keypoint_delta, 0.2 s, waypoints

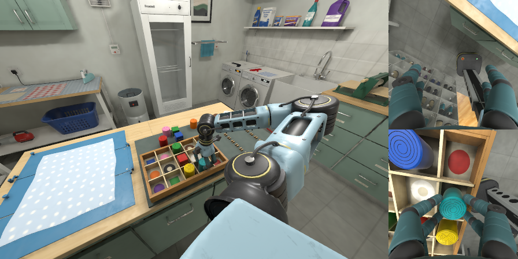R 47 510 394, 0 100 0, 60 0 -80, 35, tips 19 -26 130, 19 25 131, -19 26 131, -19 -27 131. L -433 246 -149, 0 100 0, 54 0 84, 112, tips 19 66 131, 19 -66 131, -19 -66 131, -19 66 131. Base. Head -57 38. Camera 585, 0 62 78, 100 0 0

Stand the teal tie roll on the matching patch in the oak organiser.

R500500500490500514510500486t500491501i500510500m500510500r500491500 L500500500500500500500500500 B500500500 E500500
